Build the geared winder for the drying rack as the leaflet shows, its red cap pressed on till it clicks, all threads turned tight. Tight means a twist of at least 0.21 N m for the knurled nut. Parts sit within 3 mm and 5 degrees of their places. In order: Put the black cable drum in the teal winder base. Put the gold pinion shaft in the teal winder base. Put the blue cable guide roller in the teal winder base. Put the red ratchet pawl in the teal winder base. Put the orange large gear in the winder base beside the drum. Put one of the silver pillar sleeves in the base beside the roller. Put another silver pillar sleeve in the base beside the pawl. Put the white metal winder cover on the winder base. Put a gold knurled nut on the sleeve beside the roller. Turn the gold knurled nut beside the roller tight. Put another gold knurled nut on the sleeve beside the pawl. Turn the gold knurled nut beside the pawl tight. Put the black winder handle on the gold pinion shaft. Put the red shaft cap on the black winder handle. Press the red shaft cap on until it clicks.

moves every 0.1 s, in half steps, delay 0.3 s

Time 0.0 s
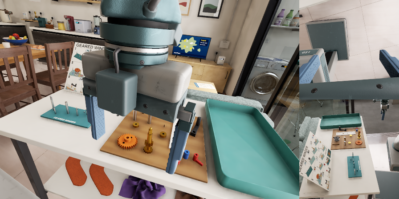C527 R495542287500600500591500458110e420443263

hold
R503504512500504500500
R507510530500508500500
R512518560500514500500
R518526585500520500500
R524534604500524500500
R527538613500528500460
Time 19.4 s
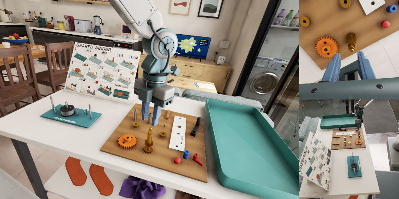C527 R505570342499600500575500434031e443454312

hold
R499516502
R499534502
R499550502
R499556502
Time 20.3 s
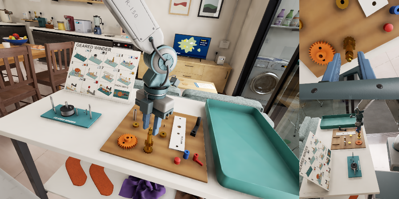C527 R505580342500600500575500434031e448459317

R500514500
hold
hold
R500498500500502500477
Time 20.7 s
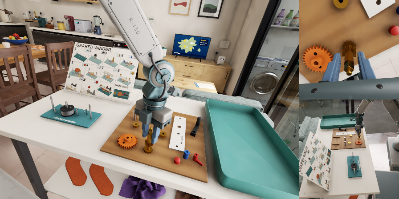C527 R505588342500600500575500434031e452462321

hold
hold
hold
hold
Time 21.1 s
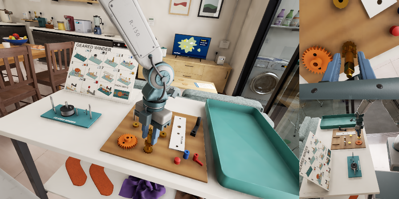C527 R505588342500600500575500434024e452462321

hold
R491482498500496500500
R476466499500492500500
R444456497501482498500
R414456500500470500500
R391460505500460500500
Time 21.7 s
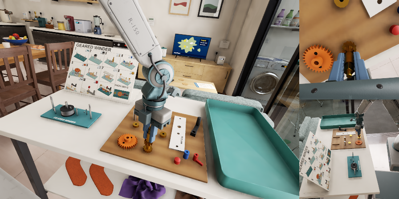C527 R504586342500600500576500435016e452462320

R380468512500456500500
R377476519500454500500
R378480530499452502500
R382482543499452502500
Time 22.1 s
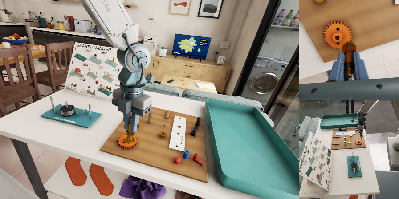C527 R486578342500600500589500454016e440453311

R387486552499452502500
R391488563500450500500
R397492572500450500500
R405494581502452501500e469510534
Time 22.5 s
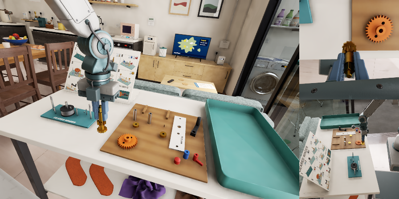C527 R461574349500600500599499486016e429448303

R414498586500454503500e473516545
R427502585502458501500
R439504579500464500500
R454506570500472500500
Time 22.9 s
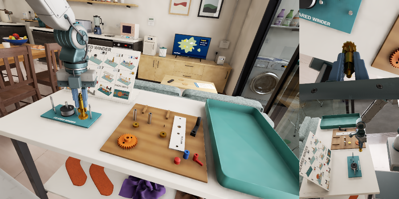C527 R440572364500600500598500521016e422448306

R463508558500478500500
R477512540502484501500
R485514526502490501500
R495508514502494501500
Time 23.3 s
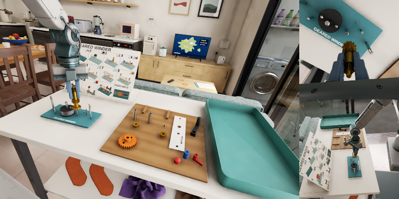C527 R428574380500600499590500544016e418453316

hold
hold
hold
R500500500
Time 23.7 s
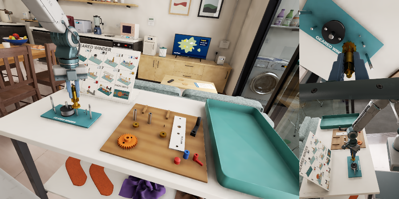C527 R425576385500600500586500550016e418456322

R500502500
hold
R501502498
R501504498
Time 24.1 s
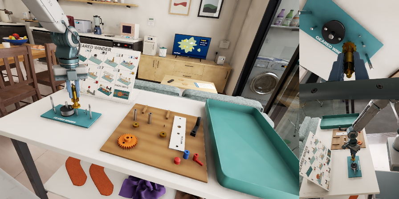C527 R425576385500600500586500550016e418456321

R500508500
R500510500
R500510500
R500510500
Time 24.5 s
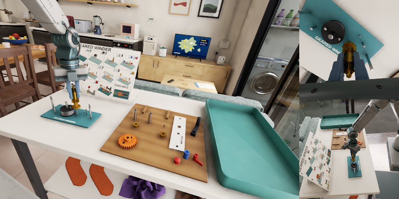C527 R425577385500600500587500550016e418456322

R500512500
R500510500
R500510500
R500510500
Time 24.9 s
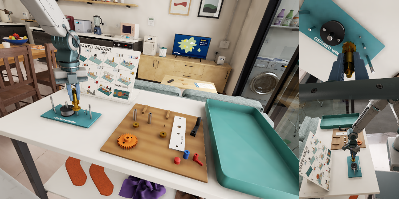C527 R425579385500600500587500550016e418457323

R500510500
R500510500
R500510500
R500512500
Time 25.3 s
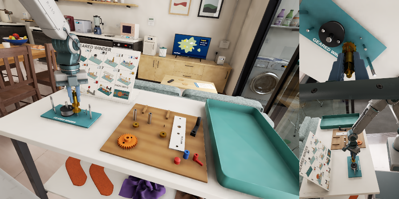C527 R425582385500600500587500550016e418458325

R500510500
R500510500
R500510500
R500510500
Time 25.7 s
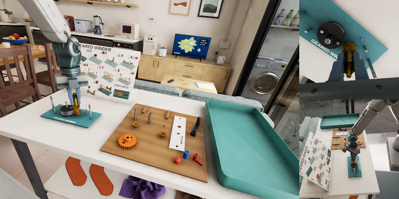C527 R425584385500600500587500550016e418459327

R500510500
R500510500
hold
R500502500
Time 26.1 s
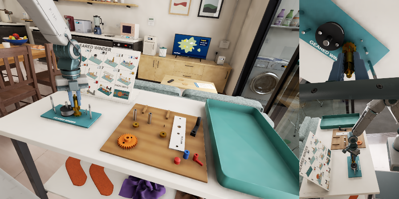C527 R425587385500600500587500550016e418460328

hold
hold
R500502500500500500510
R500502500500500500506
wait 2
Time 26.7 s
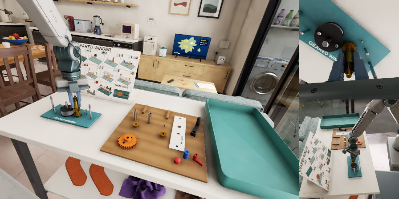C527 R425588385500600500587500550016e418460329

R501484498
R500460500
R498436499
R500426500
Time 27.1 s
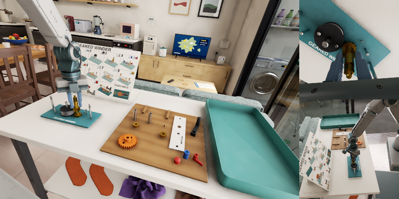C527 R425588385500600500587500550022e418461329

R504432498
R512446494
R531464486
R559480475
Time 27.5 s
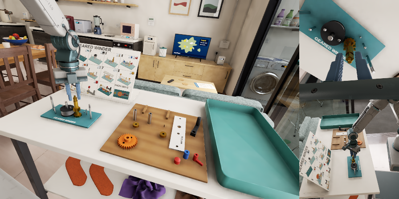C527 R425577385500600500586500550022e418456322

R586494463
R605504455
R615508452500500500510
R617512449
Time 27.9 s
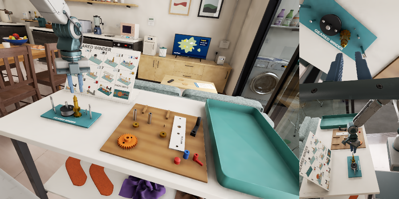C527 R431568382500600500587500550022e420452315

R617514449e537504498
R617516449
R616516450
R619518450
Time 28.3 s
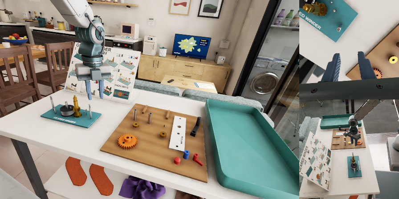C527 R454570373499600500587500550032e429451312

R617520449
R616522450
R616522450
R616524450
